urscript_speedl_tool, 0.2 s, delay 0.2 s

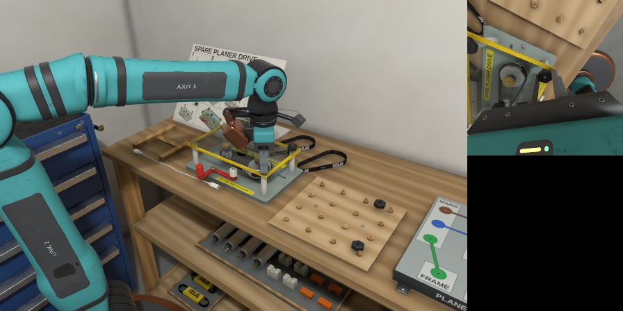R 54 508 798, 0 100 0, -5 0 -100, 26. Camera 612, -2 51 86, 100 5 0

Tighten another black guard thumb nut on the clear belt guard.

speedl(in_tool([-0.001, -0.002, 0.000, -0.01, 0.00, 2.05]), a=5)
rq_move(255)
